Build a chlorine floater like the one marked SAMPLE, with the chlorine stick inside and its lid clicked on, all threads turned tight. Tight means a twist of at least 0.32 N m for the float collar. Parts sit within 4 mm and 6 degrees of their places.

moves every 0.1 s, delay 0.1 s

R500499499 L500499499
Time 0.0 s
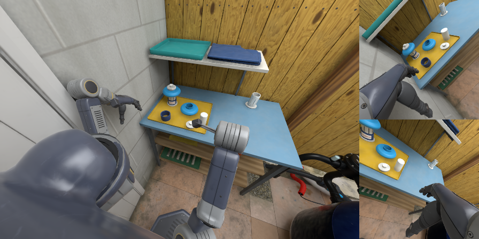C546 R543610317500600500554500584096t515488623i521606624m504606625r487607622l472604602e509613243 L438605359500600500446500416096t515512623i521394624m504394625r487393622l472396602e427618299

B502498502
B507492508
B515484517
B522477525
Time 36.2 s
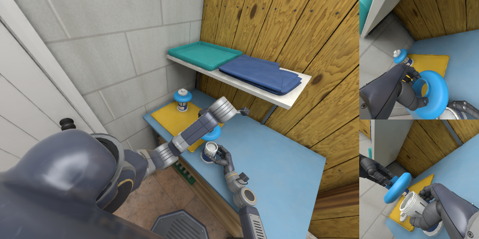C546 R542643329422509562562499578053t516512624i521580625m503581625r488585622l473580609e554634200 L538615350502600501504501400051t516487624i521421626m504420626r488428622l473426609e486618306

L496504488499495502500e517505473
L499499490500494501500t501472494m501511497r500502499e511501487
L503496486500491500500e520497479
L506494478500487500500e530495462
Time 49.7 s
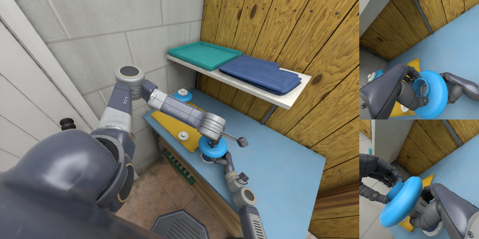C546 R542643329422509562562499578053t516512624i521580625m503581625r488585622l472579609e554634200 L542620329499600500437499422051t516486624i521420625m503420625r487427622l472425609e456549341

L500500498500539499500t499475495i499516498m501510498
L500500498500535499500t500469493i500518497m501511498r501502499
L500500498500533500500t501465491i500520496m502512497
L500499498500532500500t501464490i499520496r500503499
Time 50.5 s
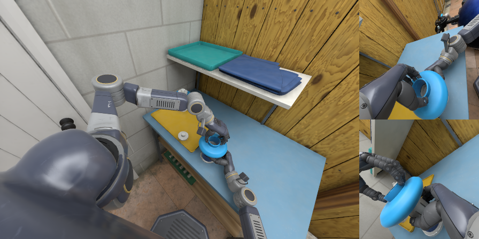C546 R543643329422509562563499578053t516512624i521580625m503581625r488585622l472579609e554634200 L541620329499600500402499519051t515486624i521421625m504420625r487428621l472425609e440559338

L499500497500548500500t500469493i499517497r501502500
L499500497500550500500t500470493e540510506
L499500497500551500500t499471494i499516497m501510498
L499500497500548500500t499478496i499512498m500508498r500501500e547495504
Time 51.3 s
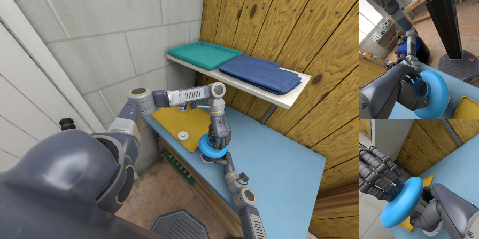C546 R542643329422509562562499578053t516512624i521580625m504580625r488585622l472579609e554634200 L540620329501600500476500597054t516490625i522421626m504420626r487428622l472425609e463570341

L500500498500477501500t499502500i500495500m500495500r500495500l500495500
L501500498500457501500t499503500i500496500m500496500r500489500l500490500e461505497
L500499498500448500500t499501500i499497500m500498500
L500499498501447500500e457491494
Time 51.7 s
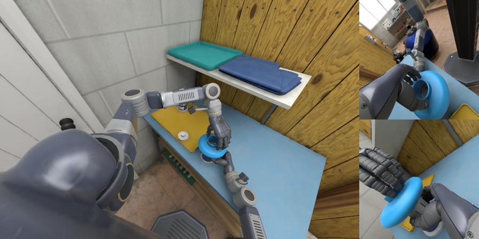C546 R542643329422509562562499578053t516512624i521580625m504580625r488585622l472579609e554634200 L541620328500600500446500584063t515494625i522416626m504415626r487421622l472418609e454571340

L501499498500452499500t500498500e467481495
L502499499500458499500l500499500e479472497
L502499500500462500500
L501499500500465500500t500499500e499461499
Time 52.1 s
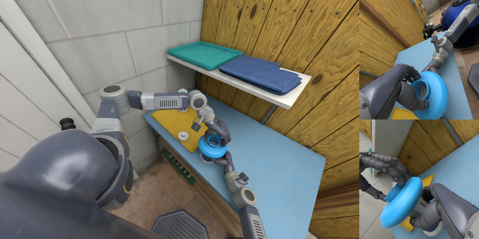C546 R542643329422509562562499578053t515512624i521580625m504581625r488585622l472579609e554634200 L541620328500600500406500535064t515493625i521415626m504414625r487415622l472413609e440564338

Re499500501 L501500499500467500500
L501500498500468500500
L501499498500466500500
L500500500500464500500
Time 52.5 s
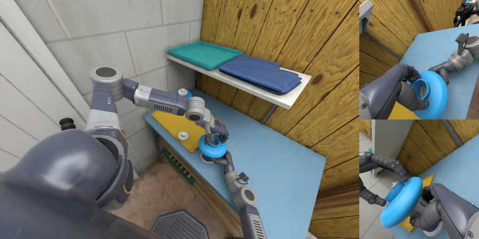C546 R542643329422509562562499578053t515512624i521580625m503581625r488585622l472579609e554634200 L542620328499600500402499478063t515492625i521415626m504414625r487414622l472412609e442549338

L501498501500462499500
L501499501500456499500
L501499501500449500500e551509506
L501499501500446500500
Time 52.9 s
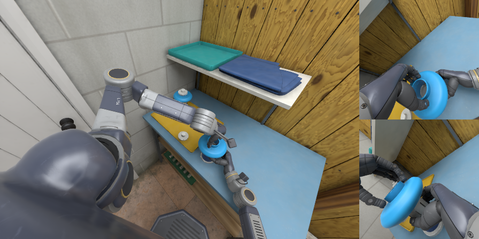C546 R542643329422509562562499578053t515512624i521580625m503581625r488585622l472579609e554634200 L542620329500600500424500435063t515492625i521415626m504414625r487414622l472412609e452553340

L500499501501445500500e558511498
L498501501500444501500e555507494
L498500500500446501500t500498500i500502500m500503500r500502500l501503500e552490489
L498499499500463501500t500489500i500510500m500511500r500510500l501511500e535482490
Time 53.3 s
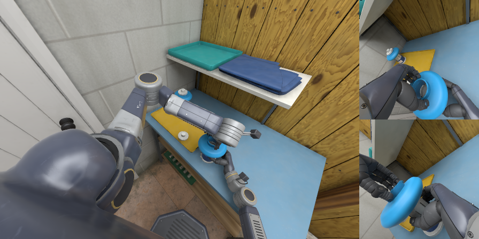C546 R542642329422509562562499578053t516512624i521580625m503580625r488585622l472579609e554634200 L542620330501600500494500400063t515492625i521415626m504414625r487414622l472412609e475556340

L499499498500484501500t500492500i500504500m500502500r500505500l500505500e516485494
L499500499t501477497i500511499m500505499r500504500l500503500
Lt504461489i499518496m501510497
Lt505456485i499523495m501514496
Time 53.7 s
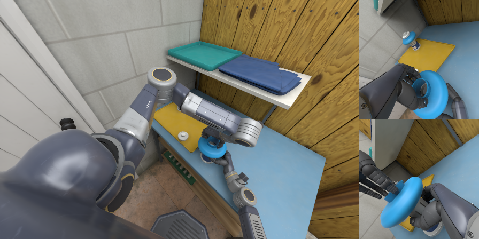C546 R542643329422509562562499578053t515512624i521580625m503581625r488585622l472579609e554634200 L541621330500600500537500407053t514487625i521419626m504418626r487421622l473419609e484551337

Rt502537490i500482497r501494499l500496501 Lt505455484i499527494m501518496r500502500l500501500
L499499500500501500500i499528494r500504500l500504500
L499499500500518500500t504459486i499527494r500504500
Rl500498500 L499500499500540500500t504462488i499523495m501516496l500503500e470487506
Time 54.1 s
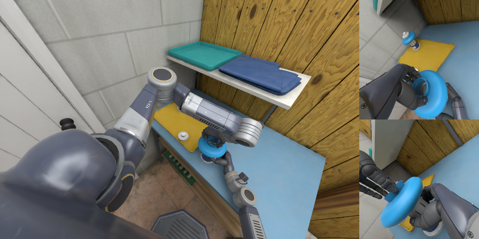C546 R542643329422509562562499578053t516512624i521580625m503581625r488585621l472579610e554634200 L542621330500600500536500407051t515484624i521419625m504418625r487423622l473421609e484551337

L499500498500552500500t502467491i499520497m501514497
L499500498500555500500t501472493i499518498m501513498e448486505
L499500498500556500500t500474494i499516498m501512498e442487502
L499500498500556499500t499476495m501511498e443490497
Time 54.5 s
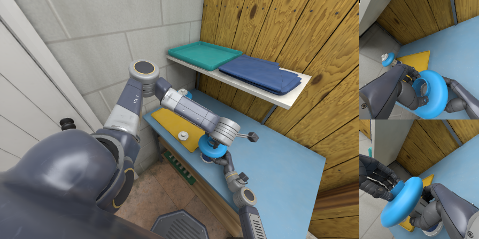C546 R542643329422509562563499578053t516513624i521581625m503581625r488585621l472579609e554634200 L542620330499600499470499405051t517485625i521419625m504418625r487426622l473424609e468545340

L499500497500550499500i500515498
L499500497500542499500t499474495i500516498
L499500498500537499500t500470493i500518497m501512498e473503495
L499500498500534499500t501467491i499519496m501513497
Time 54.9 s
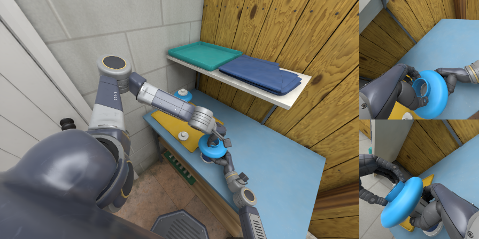C546 R542643329422509562562499578053t516512624i521580625m504581625r488585621l472580609e554634200 L542621329499600500414499449052t516486624i521420625m504419626r487426622l473424609e449541338

L500500499500531500500t501466491i499520497e487507499
L500500499501529500500t502465491
L500500499501530500500e489538503
L499500499500533500500e491560504
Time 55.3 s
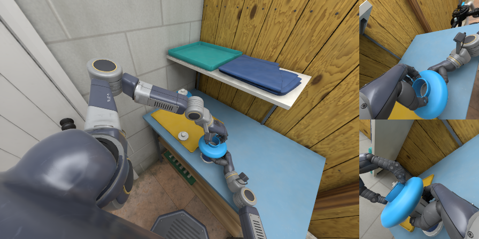C546 R542643329422509562563499578053t516512624i521580625m504581625r488585621l472579609e554634200 L541621329499600500400499493051t515485624i521420625m504419625r487426622l473424609e442545337

L499499498500537499500t501466491i499519496e500570501
L499500498500541499500t501468492i499518497e515561500
L499500498500548500500
Rt501537490l501498500 L499500498500553501500
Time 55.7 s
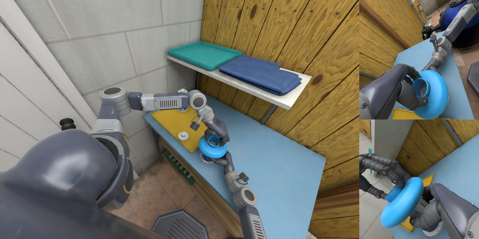C546 R543643329422509562563499578053t516512624i521580625m504581625r488585621l472579609e555634200 L541621329500600500410500545051t515486624i521420625m504419625r487426622l473424609e442570338

L499500499501555501500e551500507
L499500499500551500500t500478496i500512499m500508499
L500499498500532500500t500493500i500504500m500502500
Lt500501500i500499500m500499500r500499500l500499500
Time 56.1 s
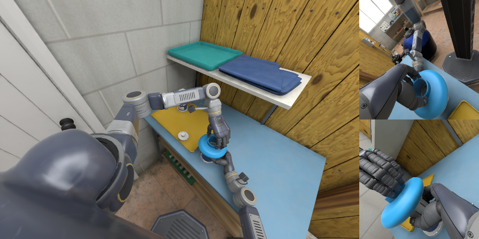C546 R542643329422509562562499578053t516512624i521580625m504581625r488585621l473580609e554634200 L540621329500600500467500594051t516486624i521420626m504419625r487426622l473424609e460573340

Lt500502500i500498500m500498500r500497500l500497500
L499500498500495501500t499502500i500496500m500496500r500496500l500496500e496498500
L500500498500476501500t499503500i500495500m500495500r500494500l500494500
L500500498501457500500t499505500i500497500m500497500r500491500l500494500e459504497
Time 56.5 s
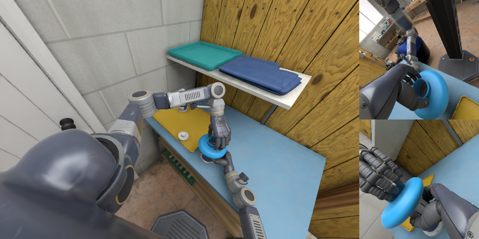C546 R542643329422509562562499578053t515512624i521580625m504581625r488585621l473580609e554634200 L540621329500600500473500596058t516490625i521418626m504417626r487423622l473421609e463573340

L499499498501449500500m500500499
L500499498500449500500t500501500m500501500l500497500e459496494
L501499499500452499500t500498500l500497500
L501499499500456499500
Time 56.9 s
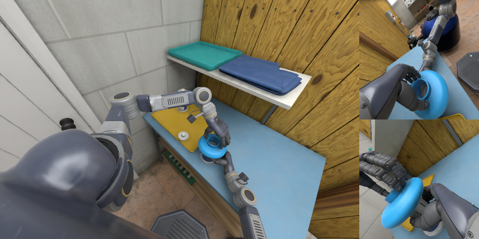C546 R542643329422509562562499578053t515512624i521580625m504581625r488585621l473580609e555634200 L541621329499600500418499557065t515494625i521415626m504414625r487415622l472415609e445573338

L501499498500459499500e486478498
L501500498500461500500e494491499
L501500498499461500500e502510499
L502500499499459500500
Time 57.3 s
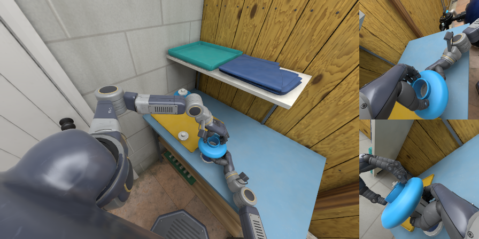C546 R542643329422509562562499578053t515512624i521580625m504581625r488585621l473580609e554634200 L541621329499600501400499498063t515492625i521415626m504415626r487414622l472412609e438567337

L502499500500458500500
L502498501501456500500
L501499501501452500500
L501499501500448500500e552509506
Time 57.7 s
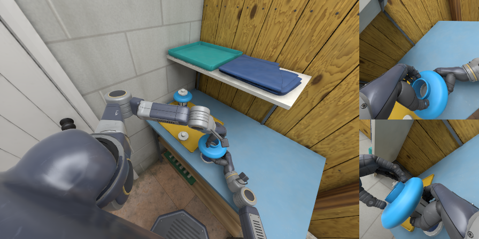C546 R542643329422509562562499578053t515512624i521580625m504581625r488585621l473580609e554634200 L542621329500600500420499440063t515492625i521415626m504415626r487414622l472412609e445571339

L501499501500447500500
L500500501500447501500e559499499
L499501500500447502500e557479498
L499499500501457502500t500493500i500506500m500508500r500507500l500507500e546469497
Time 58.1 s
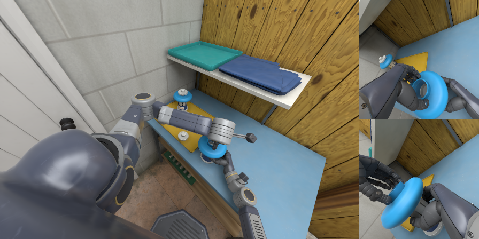C546 R542643329422509562562499578053t515512624i521580625m504581625r488585621l473580609e554634200 L542621330501600499484499401063t515492625i521415626m504415626r487414622l472412609e468574340

Rt503537490i499482497r499494500 L500498499501477501500t500498500i500501500m500501500r500505500l500505500e524477498
L499499499500492500500t501483498i499508499m500505499r500505500l500505499
Lt502467493i499516498m500509498r500503500
Lt504455486i499524496m501514497
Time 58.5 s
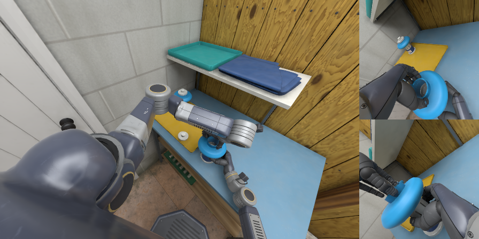C546 R542643329422509562562499578053t515512624i521580625m503581625r487585621l473580609e554634200 L542621330500600500525500403055t515487625i521418626m504417626r487420622l472418609e479565339

Lt504458486
Lt504456484i499527494m501518496r500505500l500505500
L500499500500510500500t504457485m500519496e493483503
L499500499500531500500t503460486i499526494m500518496e476472506
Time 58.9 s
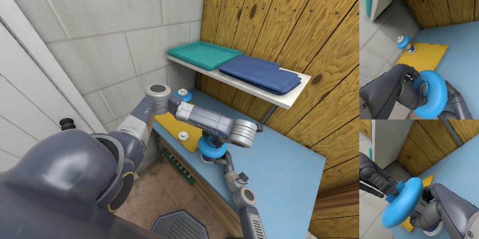C546 R542643329422509562562499578053t515512624i521580625m503581625r487585621l473580609e554634200 L542621330500600500523500403051t516484624i521419625m504417625r487424622l472422609e480566339

L498500498500548500500t501463488i500524495m501516496r501505499
L498500498500554500500t499468491i500520497m501514497
L499500498500555500500t498471493i500517498m501513498r500502499
Ri500481497r501494500l499497500 L499500497500555500500t498473494m501511498r500501500e442495496
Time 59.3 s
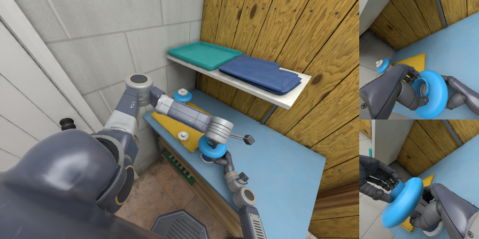C546 R542643329422509562562499578053t516512624i520580625m503581625r487585621l473580609e554634200 L542621329499600499457499410051t517485624i521420625m503419625r488427622l472424609e464557341

L499500497501547499500t498474494i500515498e452491494
L499499498501531498500t498475495
L500499499500518499500t498475495
Rl501496500 L500499499500513500500t498472494i500516498
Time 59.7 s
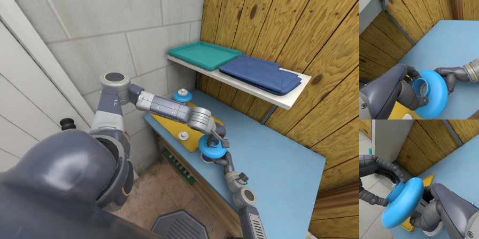C546 R542643329422509562562499578053t516512624i521580625m503581625r487585622l472579609e554634200 L541621329500600500414500448051t516486624i521420625m504419626r487426622l472424609e446555340

L500499499500512500500t499469493i500517498m501512498
L500500498500512500500t499467492i499518497m501513497
L499500498500512500500r500502499
L499499499500512499500
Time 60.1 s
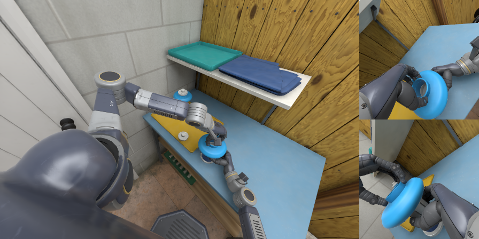C546 R542643329422509562562499578053t516512624i521580625m503580625r487585622l472579609e554634200 L541621329499600500407499464051t515485624i522420626m504419626r487426622l472424609e442554339

L500499499500512499500t501467492r500503499e497496498
L500500499500515500500
L499500499500523500500
L499500499500529500500
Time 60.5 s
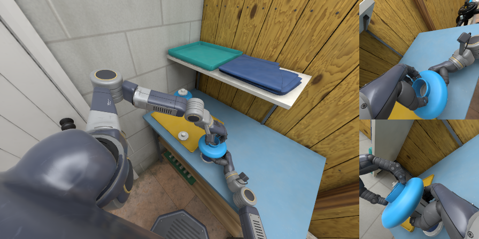C546 R542643329422509562563499578053t516512624i521580625m503581625r487585622l472579609e554634200 L541621329500600500401499485051t515486624i521420626m504419626r487426621l472424609e440552338

L499500499501532500500e498529501
L499500499501531499500
L499500498500529499500
L499499498500527500500
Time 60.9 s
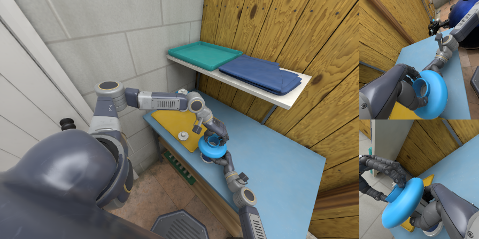C546 R542643329422509562563499578053t516512624i521580625m503581625r487585622l472579609e554634200 L541621329500600500403500525051t515486624i521420626m504419626r487427621l472424609e439562338

L500499499500527500500
L500500499501527500500e520509504
L499500498501527500500
L499499498500527500500t497468492m501511498r501500500
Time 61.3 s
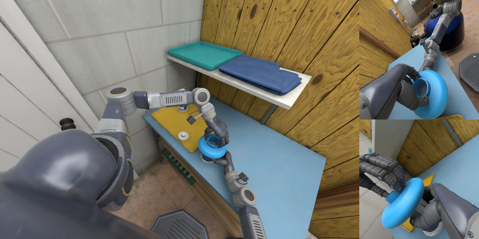C546 R542643329423509563563499578053t516512624i521580625m503580625r487585622l472579609e554634200 L540621329500600500423500564051t518486625i521420625m503420625r487428621l472424609e445568339

L499499498500525500500e522503503
Rt501537491i500483498 L500499498500516500500t493470492i500517497
hold
Lt490472493i500515498r500502500
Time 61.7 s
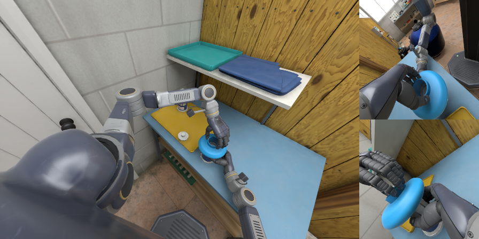C546 R542643329423509563563499577053t516512624i521580625m503580625r487585622l472579609e554634200 L540621329500600500443500582050t521485624i521421625m503420626r488426621l472424609e453570340

Rt501535491m501490498
R499500498t501535492i500484498 Lt494480496i500511498m501508498
Rt501534492 L500500499t497493499i500504499m501503499r501500500
L500500499500502500500t500501500i500499500m500499500r500499500l500499500
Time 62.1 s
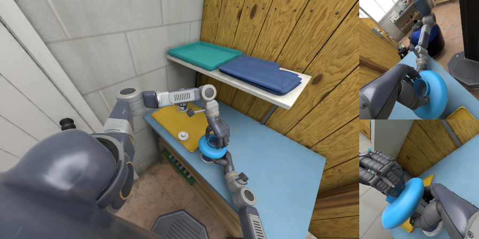C546 R542643329423509563563499577053t515512624i521580626m504580625r488585622l472579609e555634200 L540621329500600500443500582050t521485624i521421625m503419626r487427622l472424609e453570340

Lt500502500i500498500m500498500r500497500l500497500
L500500499500497500500t499503500i500497500m500496500r500496500l500496500
Rt501536491i499483497 L500500498501479500500t499503500i500496500m500496500r500495500l500495500e482496498
L500499498501461500500t496507500i500495500m501496500r500491500l500490500
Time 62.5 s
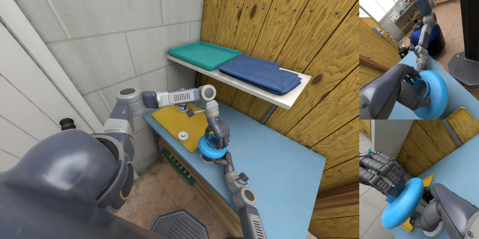C546 R542643329422509562563499578053t515512624i521580626m504580625r488585622l473579609e554634200 L540622329500600500439500579057t522489624i521418625m503416625r487423622l472421609e453570340

L500498497500455499500t495505500i500498500m501499500r500492500l500492500e466486494
L501499497500456499500t495502500e476470496
L501499498500460500500t497499500
L502499498500465500500e498463498
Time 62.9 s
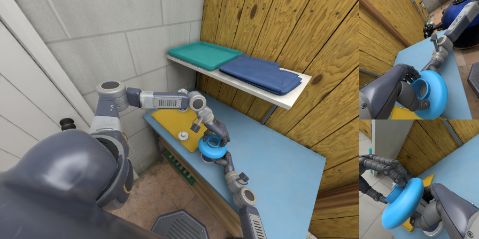C546 R542643329422509562562499578053t515512624i521580626m504580625r488585622l473579609e555634200 L541621328499600501404499527064t516493624i521415625m504414625r487415622l472412609e441562338

L502499497499468499500t499499500e502475499
L501500497499468500500e504502501
L501500498500466500500e505531504
L502499499501464499500e511547503
